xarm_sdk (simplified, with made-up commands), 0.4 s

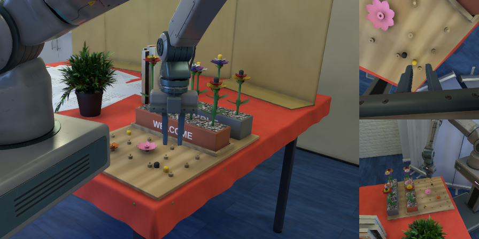R 396 -153 89, -7 -3 -100, 42 -91 0, 24. Base. Camera -351 -485 442, 86 37 -34, 40 -91 4
arm.set_servo_cartesian([395.6, -153.1, 89.0, 180.0, 4.4, 25.0])
arm.set_gripper_position(185)
base.move(0.0, 0.0, 0.0)

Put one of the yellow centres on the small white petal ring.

arm.set_servo_cartesian([374.9, -147.5, 59.7, 179.9, 4.9, 29.4])
base.move(0.1, 0.0, 0.0)
